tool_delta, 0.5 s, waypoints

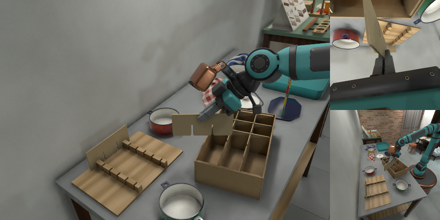R 79 463 670, -72 69 5, -7 -1 -100, 2. Camera 650, -4 54 84, 100 7 0

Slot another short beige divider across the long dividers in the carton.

R582501432530501528498
